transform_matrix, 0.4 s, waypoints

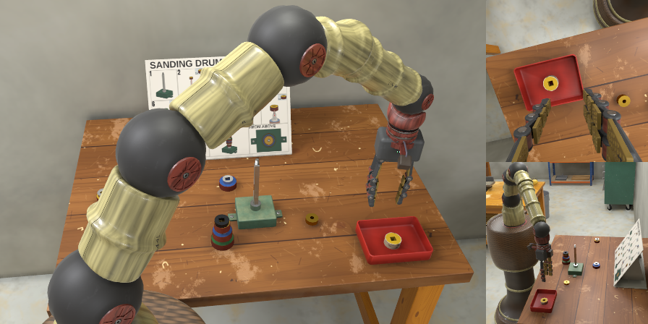R 538 -483 963, 0 0 -100, -6 100 0, 52. Camera -368 -258 1783, 76 9 -64, 13 -99 1
matrix: -0.998 -0.056 0.001 0.538 -0.056 0.998 -0.004 -0.483 -0.001 -0.005 -1.000 0.963; gripper: 0.052

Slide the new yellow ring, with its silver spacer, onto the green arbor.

matrix: -0.989 -0.150 -0.001 0.548 -0.150 0.989 0.003 -0.348 0.000 0.003 -1.000 1.024; gripper: 0.062
